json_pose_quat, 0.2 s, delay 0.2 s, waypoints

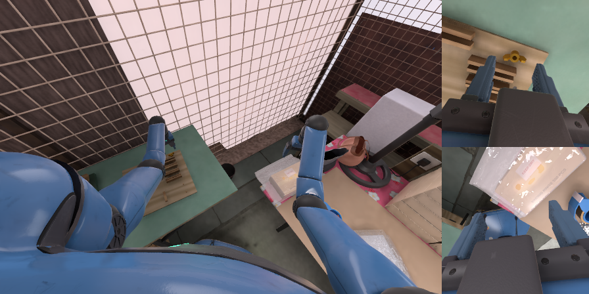R 618 -234 201, 0 0 -100, 0 -100 0, 94. L 584 464 72, 0 0 -100, 75 -66 0, 56. Base. Camera 103 17 879, 57 14 -81, 24 -97 0
{"right": {"position": [0.618, -0.234, 0.201], "rotation": [0.000, 1.000, 0.000, -0.001], "gripper": 0.094}, "left": {"position": [0.584, 0.464, 0.072], "rotation": [0.002, 0.911, 0.413, 0.000], "gripper": 0.056}, "base": [0.000, 0.000, 0.000]}

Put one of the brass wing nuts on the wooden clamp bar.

{"right": {"position": [0.617, -0.235, 0.201]}, "left": {"position": [0.583, 0.465, 0.069], "rotation": [-0.001, 0.910, 0.415, -0.004]}}
